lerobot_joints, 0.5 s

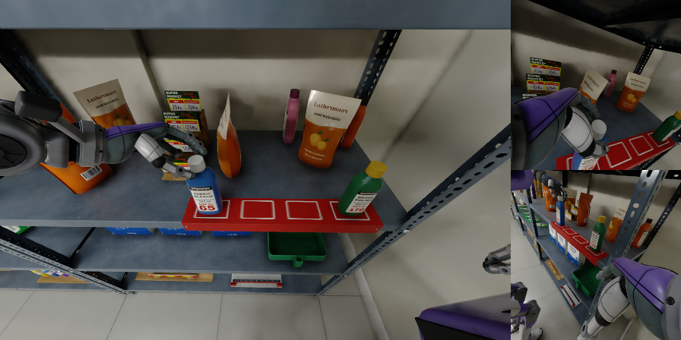R joints -49 38 84 114 -60 86 139, 150 -455 65, -13 32 -94, 93 36 0, 96, tips 15 -12 123, 21 106 124, 4 106 125, -13 107 122. L joints 110 71 -79 130 91 -37 62, 435 75 167, -17 -73 -66, -97 23 0, 48, tips 15 -16 125, 23 -78 126, 6 -78 125, -10 -40 66. Torso joints 430. Base. Head -8 44. Camera 168 -11 391, 71 -10 -70, -14 -99 0
{"right_j1.pos": -48.7, "right_j2.pos": 37.8, "right_j3.pos": 84.5, "right_j4.pos": 113.9, "right_j5.pos": -60.0, "right_j6.pos": 86.0, "right_j7.pos": 138.8, "right_grip.pos": 100, "right_thumb_x.pos": 15.0, "right_thumb_y.pos": -12.1, "right_thumb_z.pos": 123.1, "right_index_x.pos": 21.1, "right_index_y.pos": 105.7, "right_index_z.pos": 124.2, "right_middle_x.pos": 3.9, "right_middle_y.pos": 106.3, "right_middle_z.pos": 125.3, "right_ring_x.pos": -12.5, "right_ring_y.pos": 106.7, "right_ring_z.pos": 121.6, "left_j1.pos": 109.6, "left_j2.pos": 71.3, "left_j3.pos": -79.2, "left_j4.pos": 129.6, "left_j5.pos": 91.0, "left_j6.pos": -36.9, "left_j7.pos": 62.4, "left_grip.pos": 50, "left_thumb_x.pos": 15.4, "left_thumb_y.pos": -15.5, "left_thumb_z.pos": 124.6, "left_index_x.pos": 23.4, "left_index_y.pos": -78.2, "left_index_z.pos": 125.7, "left_middle_x.pos": 6.1, "left_middle_y.pos": -78.0, "left_middle_z.pos": 125.2, "left_ring_x.pos": -10.1, "left_ring_y.pos": -40.2, "left_ring_z.pos": 65.9, "t1.pos": 429.8, "forward.pos": 0.0, "left.pos": 0.0, "turn_left.pos": 0.0, "pan.pos": -7.8, "tilt.pos": 44.3}

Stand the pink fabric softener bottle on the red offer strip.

{"right_j1.pos": -48.7, "right_j2.pos": 38.0, "right_j3.pos": 84.4, "right_j4.pos": 113.7, "right_j5.pos": -60.1, "right_j6.pos": 86.0, "right_j7.pos": 138.7, "right_grip.pos": 100, "right_thumb_x.pos": 14.9, "right_thumb_y.pos": -12.0, "right_thumb_z.pos": 123.1, "right_index_x.pos": 21.1, "right_index_y.pos": 105.6, "right_index_z.pos": 124.3, "right_middle_x.pos": 3.9, "right_middle_y.pos": 106.3, "right_middle_z.pos": 125.3, "right_ring_x.pos": -12.6, "right_ring_y.pos": 106.7, "right_ring_z.pos": 121.6, "left_j1.pos": 112.1, "left_j2.pos": 67.0, "left_j3.pos": -76.4, "left_j4.pos": 127.7, "left_j5.pos": 92.5, "left_j6.pos": -39.4, "left_j7.pos": 65.3, "left_grip.pos": 54, "left_thumb_x.pos": 15.4, "left_thumb_y.pos": -13.7, "left_thumb_z.pos": 124.6, "left_index_x.pos": 23.4, "left_index_y.pos": -80.6, "left_index_z.pos": 125.7, "left_middle_x.pos": 6.1, "left_middle_y.pos": -80.4, "left_middle_z.pos": 125.2, "left_ring_x.pos": -10.1, "left_ring_y.pos": -40.2, "left_ring_z.pos": 66.0, "t1.pos": 429.8, "forward.pos": 0.0, "left.pos": 0.0, "turn_left.pos": 0.0, "pan.pos": -7.8, "tilt.pos": 44.3}
